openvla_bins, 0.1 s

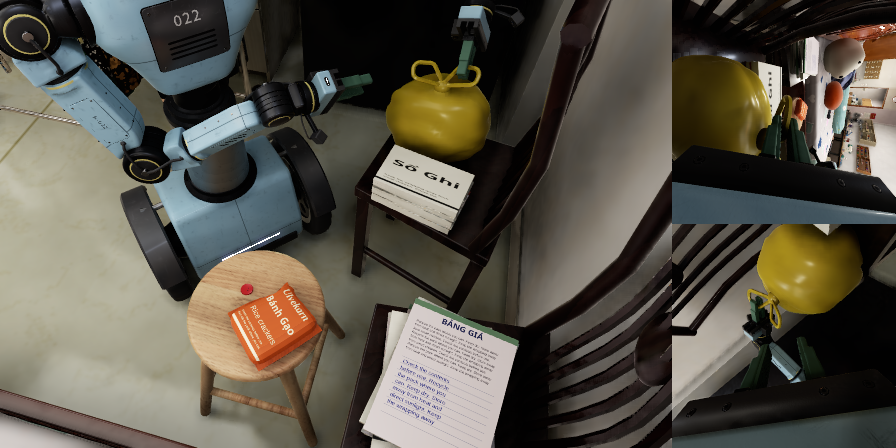R 55 -299 1027, 86 -31 40, -35 22 91, 37. L 279 -334 1045, -25 97 -3, -43 -14 -89, 10. Camera 1387, 1 -55 -83

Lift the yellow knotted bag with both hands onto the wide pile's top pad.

128 128 128 128 128 128 86 122 125 131 127 125 116 18
